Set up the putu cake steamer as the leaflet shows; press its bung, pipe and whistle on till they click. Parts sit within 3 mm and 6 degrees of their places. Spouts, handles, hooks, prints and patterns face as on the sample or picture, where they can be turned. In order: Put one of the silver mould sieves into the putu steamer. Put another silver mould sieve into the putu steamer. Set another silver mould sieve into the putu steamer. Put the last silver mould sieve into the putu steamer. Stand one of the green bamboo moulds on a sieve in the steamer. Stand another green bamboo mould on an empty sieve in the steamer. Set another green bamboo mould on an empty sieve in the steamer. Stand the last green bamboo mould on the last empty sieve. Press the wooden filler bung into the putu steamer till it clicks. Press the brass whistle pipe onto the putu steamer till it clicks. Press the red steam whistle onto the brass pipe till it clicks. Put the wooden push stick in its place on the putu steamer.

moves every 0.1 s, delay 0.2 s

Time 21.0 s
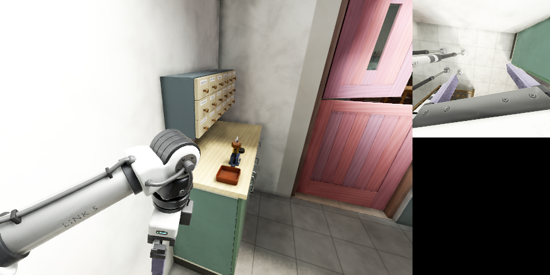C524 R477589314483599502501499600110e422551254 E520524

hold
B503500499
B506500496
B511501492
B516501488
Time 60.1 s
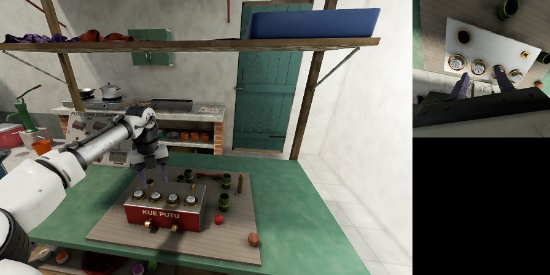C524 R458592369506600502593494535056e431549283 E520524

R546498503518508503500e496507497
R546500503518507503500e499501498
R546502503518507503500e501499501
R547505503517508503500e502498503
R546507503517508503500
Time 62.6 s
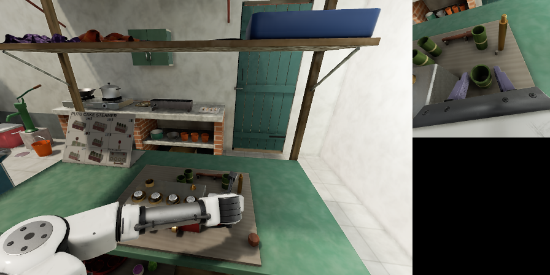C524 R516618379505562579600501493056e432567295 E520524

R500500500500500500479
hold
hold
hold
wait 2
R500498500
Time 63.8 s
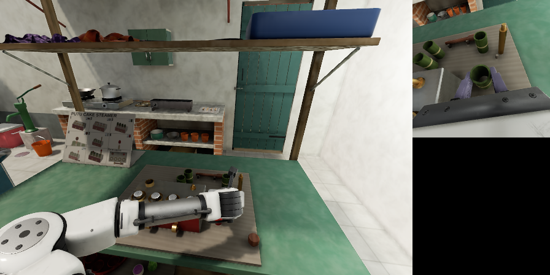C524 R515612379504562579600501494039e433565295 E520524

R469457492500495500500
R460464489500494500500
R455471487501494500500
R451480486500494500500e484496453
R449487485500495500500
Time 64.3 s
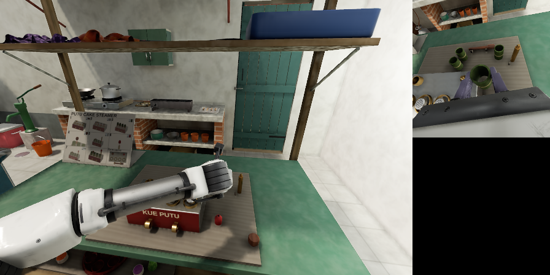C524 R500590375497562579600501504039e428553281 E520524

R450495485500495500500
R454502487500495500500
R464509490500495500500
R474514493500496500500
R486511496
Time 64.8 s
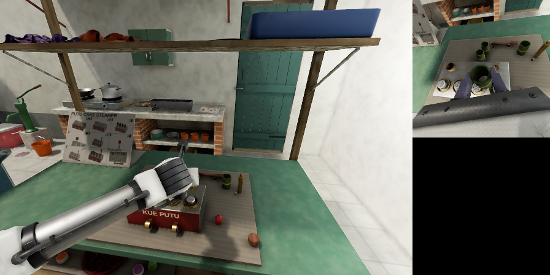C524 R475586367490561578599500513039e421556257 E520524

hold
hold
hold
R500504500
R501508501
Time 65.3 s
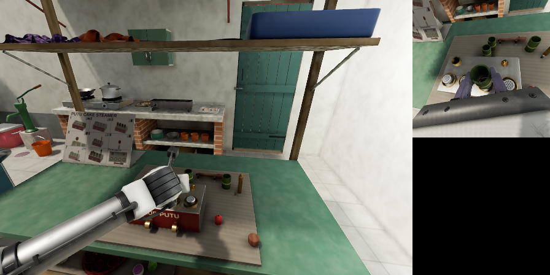C524 R470589365487561578599500516039e419560252 E520524

R501510501
R500510500
R500510499e499503499
R500509500e500501500
R500506500
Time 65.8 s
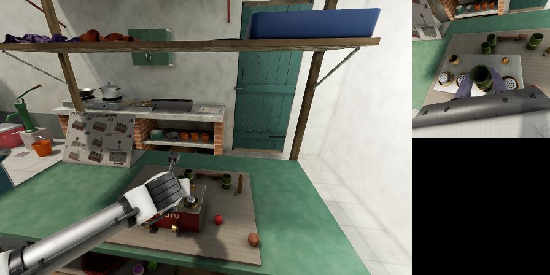C524 R470594366487561578599500516039e419562252 E520524

R500503500
hold
hold
R500500500500500500510
R500500500500500500509
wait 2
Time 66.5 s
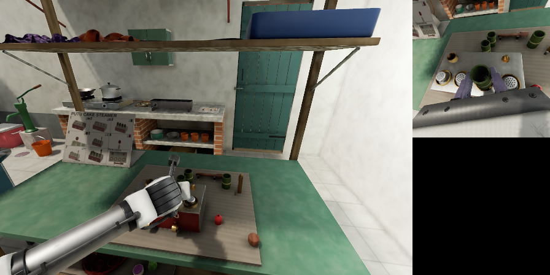C524 R470596366487561578599500516039e419562252 E520524

R500498500
R501487495
R503476492500501500508
R511472497499503500500
R522475506499507500500
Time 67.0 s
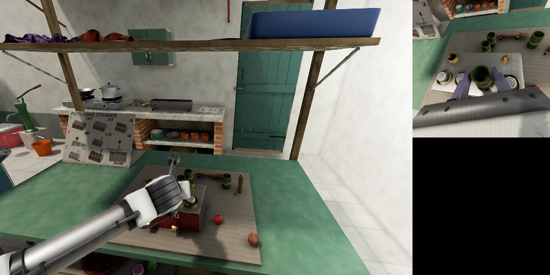C524 R470594365487561578599500516048e419561251 E520524

R534485519498510500500
R542494530498512500500e510490544
R546502536498513500500e512494550
R545508536499513501500e514499550
R543513537499513500500e515505549
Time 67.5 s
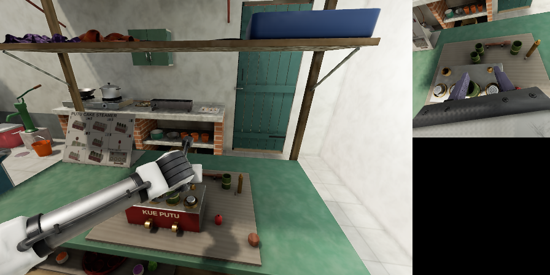C524 R484584371498563577600501502056e422555262 E520524

R542517537498513500500
R540522537498514500500
R538526536499514500500
R533533534499513500500
R529537531499512500500e517522533
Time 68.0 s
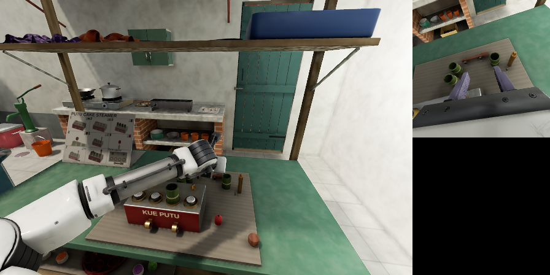C524 R506591391516566573598501478056e430558288 E520524

R521535525499511500500
R513528517499508500500
R505517509499504500500
hold
R500501500
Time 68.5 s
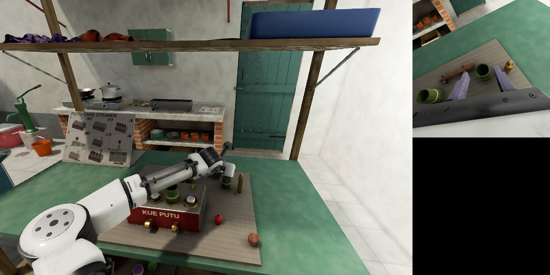C524 R519607405530568567591500459056e438568303 E520524

hold
R500502501
R501508504
R503515507
R504517508
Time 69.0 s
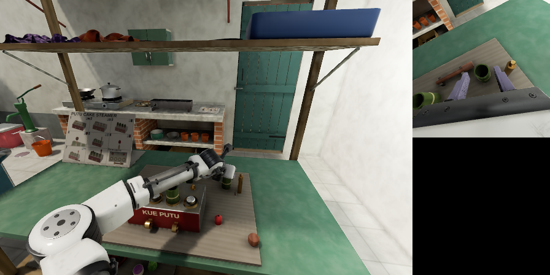C524 R520609406531568566591500458056e438570304 E520524

R504515507
R503512506
R502511505
R502507503
R501503501
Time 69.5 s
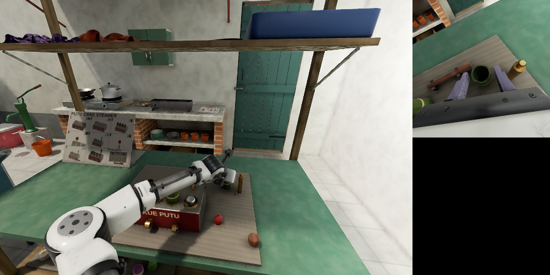C524 R522617410531568566591500458056e440574307 E520524

hold
R499500500500501500479
hold
hold
hold
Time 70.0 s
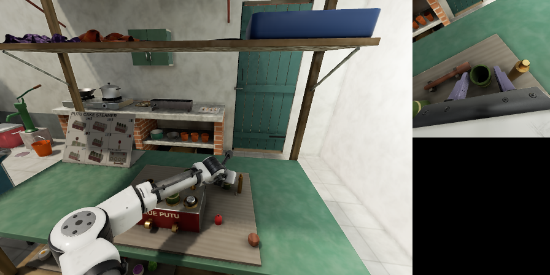C524 R522618411532568566590500457056e441576308 E520524

hold
hold
R500498500
R500489499500499500500
R498478498501497500500e501483498
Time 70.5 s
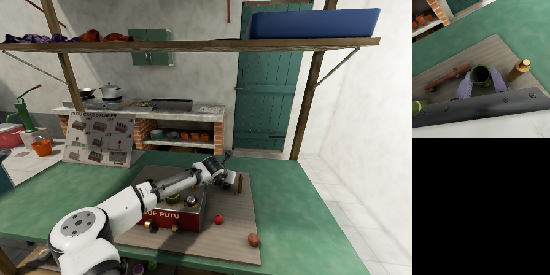C524 R522618411532568566590500457039e441576308 E520524

R493468493500494500500
R488462486500490500500
R482463477500488500500
R476467471500487501500
R472472467500487500500
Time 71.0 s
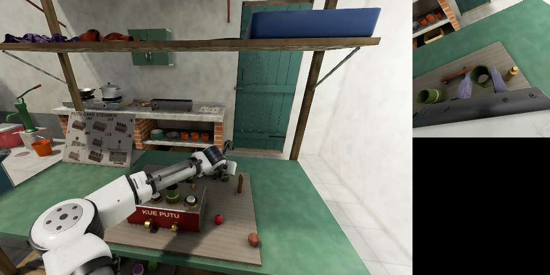C524 R518604406524568569594500467039e440567305 E520524

R471476464500487500500e484478467
R470481462499487500500e485479465
R470483461499487500500e486482464
R469487460499487500500e485489463
R469490460500487500500e483505467
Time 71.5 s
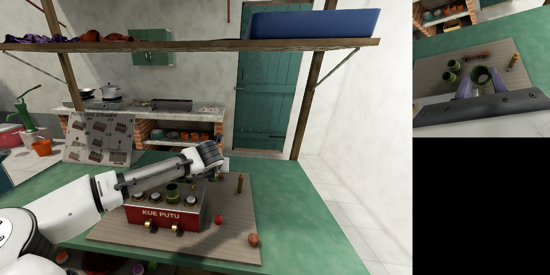C524 R504591388507568573600500490039e432555289 E520524

R470494461500488500500e484511469
R472498465499489500500e488505469
R477504471499490500500
R483509479500492500500
R491508489
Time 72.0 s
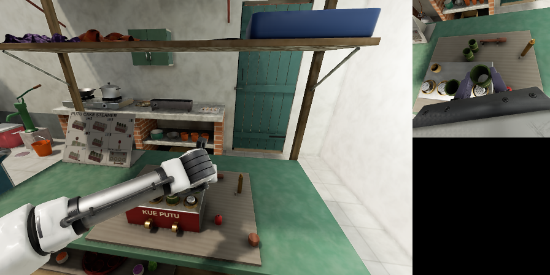C524 R489587367491568573599500512039e424555271 E520524

hold
hold
hold
R500504500499500500500
R500509500
R500511501
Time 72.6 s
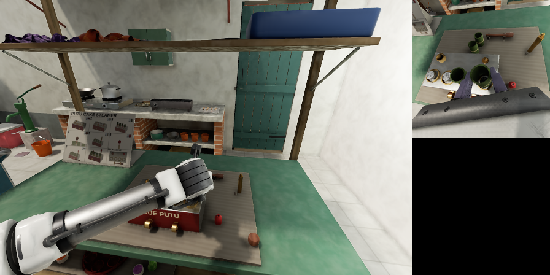C524 R485589363487568572599500517039e422556265 E520524

R500510500
R501510500
R500510500
R500506500
hold
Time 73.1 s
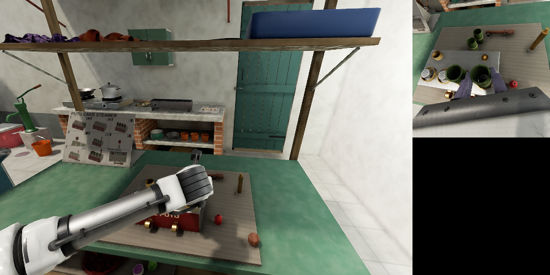C524 R485594363487568572599500517039e422558266 E520524

hold
R500500500
R500500500500500500510
R500500500500500500509
hold
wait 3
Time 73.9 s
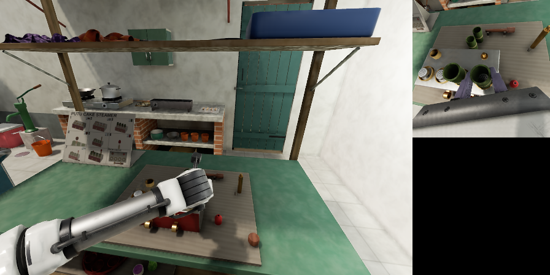C524 R485596363487568572599500517045e422559266 E520524

R500498499
R501488496
R501477493500500500508
R501471494500501500500e503485492
R500473500499503500500
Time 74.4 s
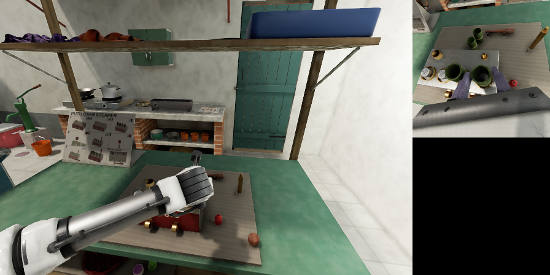C524 R486592362487568572599500517048e422558266 E520524

R497483518498505500500
R494494535498506500500
R492506546497507500500
R491514549497508500500e505512528
R491520550498509500500e505516528
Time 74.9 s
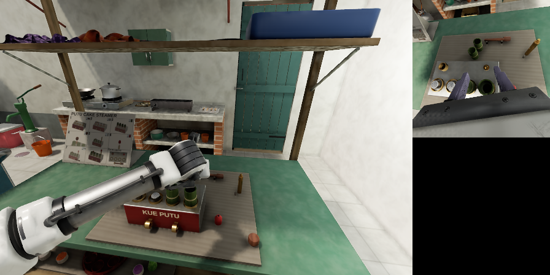C524 R484584371493570571600501509056e423555267 E520524

R492523550498509500500e506518529
R492526549498508500500
R492528547498508500500
R493530546498508500500
R494530544498508500500
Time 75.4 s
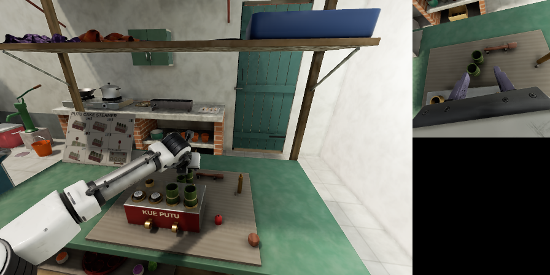C524 R479595397504574567600500494056e426564283 E520524

R496528535498507501500e512517524
R498524524499505501500e509511516
R499514513500503500500e505507509
Re501504502
R499500500500500500500
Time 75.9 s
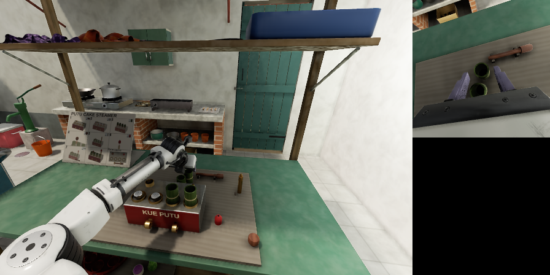C524 R477609415511577563598500482056e432573297 E520524

hold
R500501500
R501508503
R501515506
R501517507
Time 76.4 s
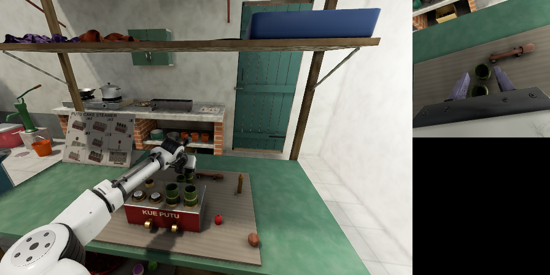C524 R477610415512577563598500482056e432574297 E520524

R501515506
R502513505
R501511505
R500507503
hold
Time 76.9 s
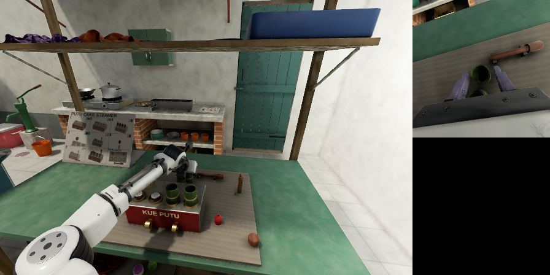C524 R478617418512577563598500482056e434579300 E520524

hold
R500499500500500500479
hold
hold
hold
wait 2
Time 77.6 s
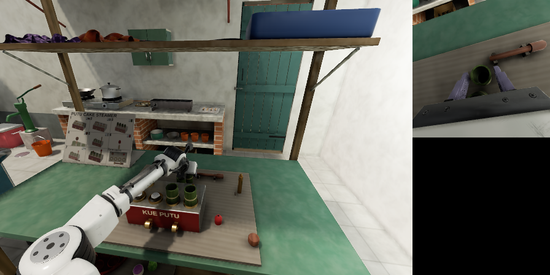C524 R477618419512577563598500482054e434580300 E520524

R500499500
R500489500500498500500
R500476500500496500500
R499463499500492500500e504475502
R496455497500487500500e505467500
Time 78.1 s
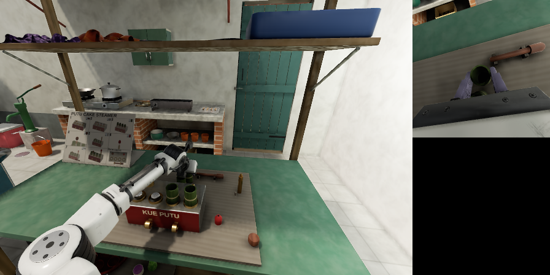C524 R477615419511577563599500484039e434579300 E520524

R494449493500483501500e506463498
R493448489500482500500e507464497
R490450483500482500500e505464492
R487454476500482500500e502466487
R485461467500482500500e496478484
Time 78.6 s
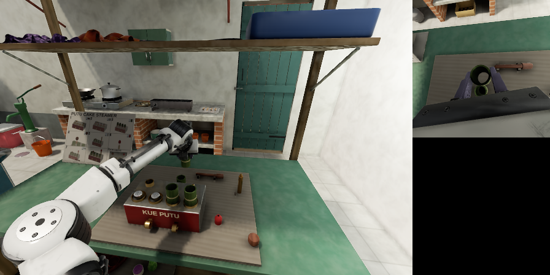C524 R475591415494577564600500510039e437563300 E520524

R482470460500482500500e491489481
R479484454499481500500
R478495451499481500500e485499474
R478505450499482500500e482510475
R478514450499482500500e483509474
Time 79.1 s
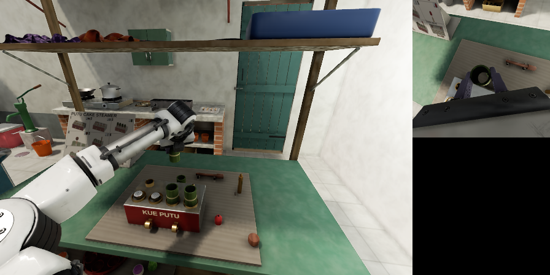C524 R466575395473577558591500542039e434552290 E520524

R478522452499482500500e485505472
R480527456500482500500e488505475
R485529467500485500500e492506483
R491526479499489500500e497498489
R496516489499494500500e500495495
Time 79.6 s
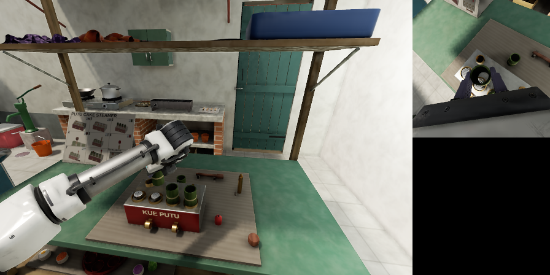C524 R455584371456576547572499569039e426555276 E520524

R498506496
hold
hold
R500504500
R500508500
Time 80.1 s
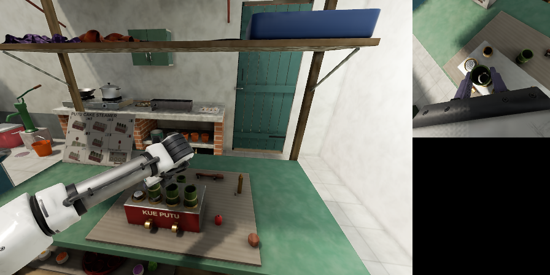C524 R454590366452577543567500574039e425555273 E520524

R500511500
R500511500
R501510500
R500509500
R500506500
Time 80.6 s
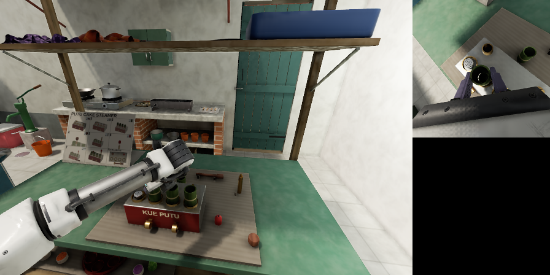C524 R454594366452577543567500574039e424557273 E520524

hold
hold
R500501500500499500510
R500501500500499500509
hold
hold
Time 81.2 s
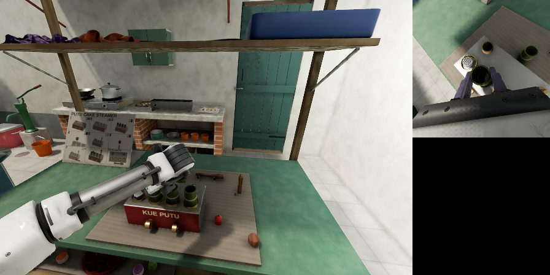C524 R454596367452576543567500575039e424558273 E520524

hold
hold
R502493499
R505481496
R508473499498503500508e505485500
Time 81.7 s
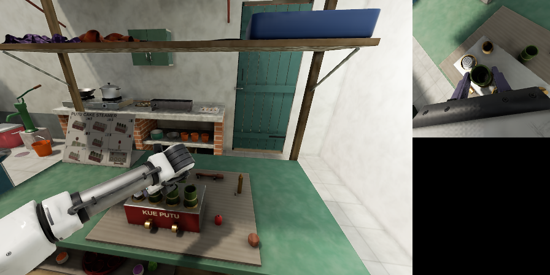C524 R454596366452576543567500575048e424558273 E520524

R511472507497507499500e507486505
R516478521495510497500e509493517
R519488535493513496500e513499530
R520499545492516495500e515504536
R519509549492516495500e516510539
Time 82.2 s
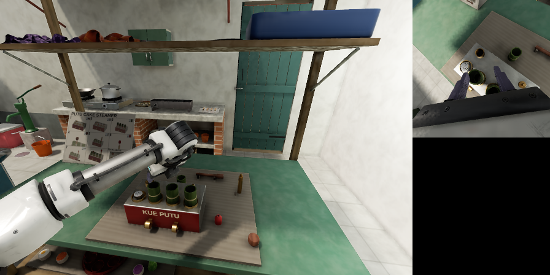C524 R460584372459580543574502567056e427553276 E520524

R517518548492516495500e516516538
R515528544492517495500e516520536
R512536538493517495500e513524530
R510542532493516495500e510527524
R506542524493514496500e508525518
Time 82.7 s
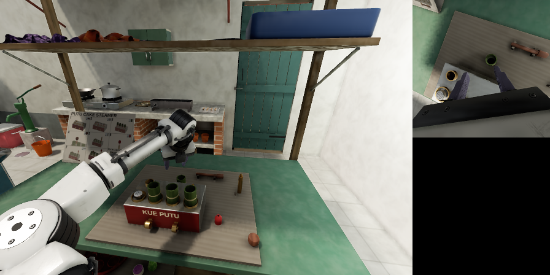C524 R468592396480590539591503541056e435559296 E520524

R503537515495512497500
R501525507497508498500
R501511502
hold
hold
